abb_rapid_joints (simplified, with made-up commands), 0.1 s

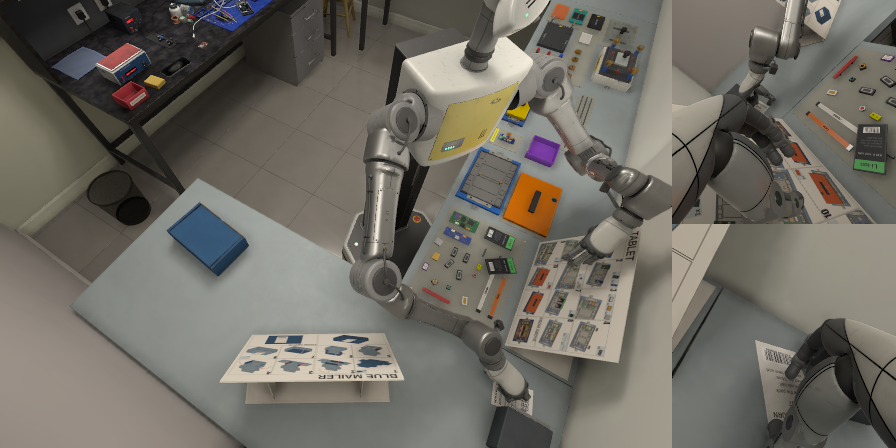R joints 53 41 -85 79 10 -31 81, 746 -147 11, 19 6 -98, 93 30 20, 31, tips 14 17 123, 17 81 123, 6 47 81, -11 43 71. L joints 26 39 -16 129 69 -92 -9, 519 180 204, -2 1 -100, -37 93 1, 38, tips 14 -24 134, 26 -77 136, 7 -77 135, -11 -43 72. Torso joints 810. Base. Camera 595 -622 1092, -44 20 -87, 41 91 0
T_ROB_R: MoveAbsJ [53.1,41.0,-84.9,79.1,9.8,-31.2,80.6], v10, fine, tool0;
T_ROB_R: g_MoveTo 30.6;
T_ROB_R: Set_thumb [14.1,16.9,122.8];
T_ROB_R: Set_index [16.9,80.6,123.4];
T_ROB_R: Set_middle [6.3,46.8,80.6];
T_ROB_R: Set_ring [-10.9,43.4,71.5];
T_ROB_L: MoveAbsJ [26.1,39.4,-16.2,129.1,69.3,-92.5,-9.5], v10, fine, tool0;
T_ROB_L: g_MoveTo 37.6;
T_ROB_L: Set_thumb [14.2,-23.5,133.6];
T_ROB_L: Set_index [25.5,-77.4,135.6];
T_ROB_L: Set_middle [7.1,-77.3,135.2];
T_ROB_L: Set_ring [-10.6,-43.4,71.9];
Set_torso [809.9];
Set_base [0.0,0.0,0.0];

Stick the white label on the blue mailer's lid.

T_ROB_R: MoveAbsJ [52.9,40.4,-84.4,78.0,9.0,-30.6,80.7], v50, fine, tool0;
T_ROB_R: g_MoveTo 15.0;
T_ROB_R: Set_thumb [18.1,39.2,118.7];
T_ROB_R: Set_index [16.8,80.8,123.5];
T_ROB_R: Set_middle [6.3,46.8,80.7];
T_ROB_R: Set_ring [-10.9,43.4,71.6];
T_ROB_L: MoveAbsJ [26.2,39.3,-16.2,128.9,69.4,-92.5,-9.6], v10, fine, tool0;
T_ROB_L: g_MoveTo 38.2;
T_ROB_L: Set_thumb [14.3,-23.4,133.6];
T_ROB_L: Set_index [25.5,-77.5,135.6];
T_ROB_L: Set_middle [7.1,-77.4,135.3];
T_ROB_L: Set_ring [-10.6,-43.4,72.2];
Set_base [0.0,-0.1,0.0];
